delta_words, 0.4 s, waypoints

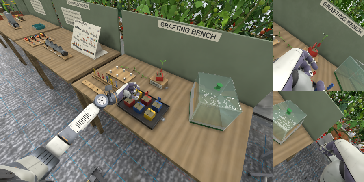R 588 255 118, 0 100 0, 26 0 97, 96, tips 15 -12 123, 21 106 124, 4 106 125, -13 107 122, -28 104 102. L 21 508 500, 97 26 -4, -6 9 -99, 16, tips 17 -25 106, 17 -69 108, 6 -43 74, -10 -40 66, -22 -39 59. Base. Head 15 45. Camera 666, 0 71 71, 100 0 0

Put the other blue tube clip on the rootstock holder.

R left 1 tipaway 0 L left 48 up 35 away 23 tipnear 2 cw 19 tipleft 32 open 1t500500500i500501500m500500500r500500498l500500500 B500500500
